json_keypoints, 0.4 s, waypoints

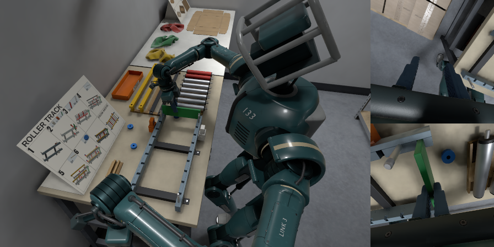R 351 -293 97, -26 6 -97, -22 -97 0, 7. L 448 344 231, 0 0 -100, 0 -100 0, 45. Base. Camera 311 565 843, -1 -71 -70, -100 1 0
{"right": {"points": [382.0, -300.0, 212.9, 354.3, -279.8, 97.0, 348.2, -306.6, 97.1]}, "left": {"points": [448.0, 343.7, 351.5, 447.8, 311.4, 231.5, 447.7, 376.2, 231.5]}, "base": [0.0, 0.0, 0.000]}

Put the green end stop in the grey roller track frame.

{"right": {"points": [382.1, -300.1, 204.7, 353.4, -283.9, 88.8, 349.0, -303.4, 88.9]}, "left": {"points": [447.9, 343.4, 351.7, 447.7, 311.2, 231.7, 447.6, 375.9, 231.7]}, "base": [-0.1, -0.3, 0.000]}
